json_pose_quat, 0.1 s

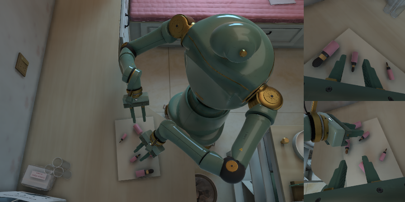R 513 -69 909, 34 62 -71, 83 -56 -9, 35. L 606 45 838, 69 -8 -72, -7 -100 5, 37. Base. Camera 704 218 1938, -26 -29 -92, -76 64 2
{"right": {"position": [0.513, -0.069, 0.909], "rotation": [0.215, -0.824, -0.418, -0.315], "gripper": 0.035}, "left": {"position": [0.606, 0.045, 0.838], "rotation": [0.036, 0.926, -0.023, 0.374], "gripper": 0.037}, "base": [0.000, 0.000, 0.000]}

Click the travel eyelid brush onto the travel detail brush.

{"right": {"position": [0.512, -0.069, 0.909], "rotation": [0.214, -0.825, -0.417, -0.315]}, "left": {"position": [0.615, 0.042, 0.825], "rotation": [0.013, 0.920, -0.014, 0.391]}}
